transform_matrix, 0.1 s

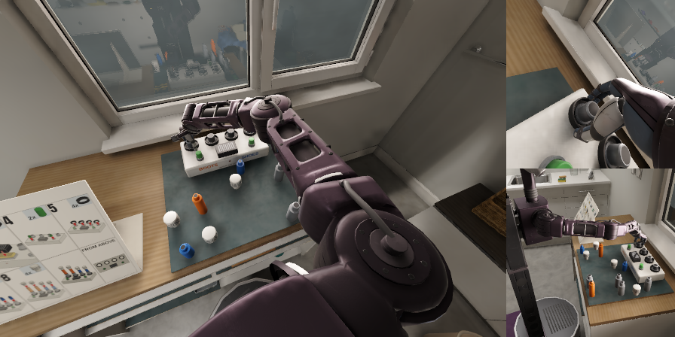R 694 -170 86, 0 0 -100, 100 6 0, 54, tips 13 7 104, 20 74 106, 5 72 105, -8 35 47, -18 35 42. Base. Head -37 51. Camera 133 -56 593, 49 -37 -79, -60 -80 0
matrix: -0.061 0.998 0.003 0.694 0.998 0.061 -0.004 -0.170 -0.004 0.003 -1.000 0.086; gripper: 0.054; thumb: 0.013 0.007 0.104; index: 0.020 0.074 0.106; middle: 0.005 0.072 0.105; ring: -0.008 0.035 0.047; little: -0.018 0.035 0.042
base: 0.000 0.000 0.000
head: -0.644 0.896

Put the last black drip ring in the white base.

matrix: -0.061 0.998 0.004 0.694 0.998 0.061 -0.005 -0.171 -0.005 0.003 -1.000 0.091; gripper: 0.063; thumb: 0.013 0.000 0.104; index: 0.020 0.080 0.106; middle: 0.005 0.079 0.105
